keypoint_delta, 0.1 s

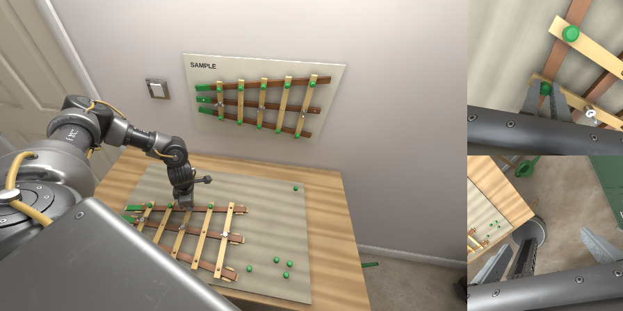R 519 243 66, 0 100 0, 84 0 -54, 110. L -171 736 426, 0 100 0, 13 0 -99, 16. Base. Head 33 47. Camera 782, 0 72 69, 100 0 0

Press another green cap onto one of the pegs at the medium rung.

R500500503499500499499500499 L500509500498499515502499482 B500500500
